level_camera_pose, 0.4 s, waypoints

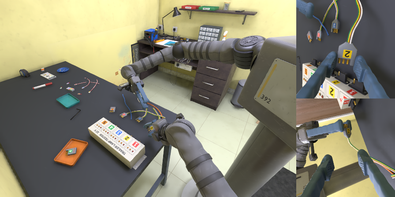R -19 496 614, 42 34 -84, -11 94 32, 46. L 3 547 470, -42 66 63, 46 75 -48, 32. Camera 629, 0 60 80, 100 1 0
R495624403542534416489594532046 L501637367458566563546575452032

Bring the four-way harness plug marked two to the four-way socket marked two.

R500628390546501411500600501046 L501630372452510587506600493000
